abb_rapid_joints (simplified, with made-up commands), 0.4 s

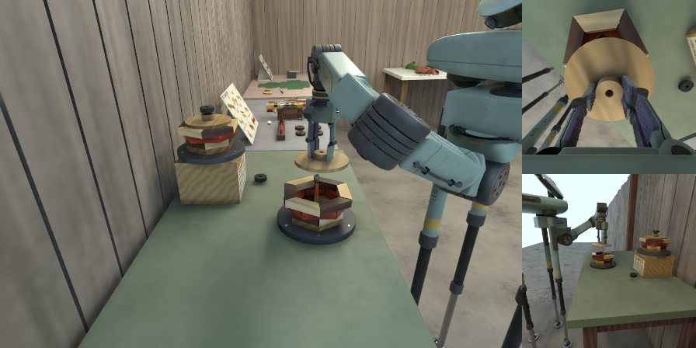R joints -9 115 63 117 56 100 -138, 414 -307 207, 0 -1 -100, 36 -93 1, 40. Torso joints 608. Base. Camera 949 362 531, -41 -81 -42, -88 47 -4
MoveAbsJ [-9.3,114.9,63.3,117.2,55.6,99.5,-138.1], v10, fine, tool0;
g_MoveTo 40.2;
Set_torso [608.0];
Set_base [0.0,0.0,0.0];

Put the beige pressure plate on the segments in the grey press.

MoveAbsJ [-15.4,114.3,64.9,118.8,56.5,98.1,-143.2], v150, fine, tool0;
g_MoveTo 28.1;
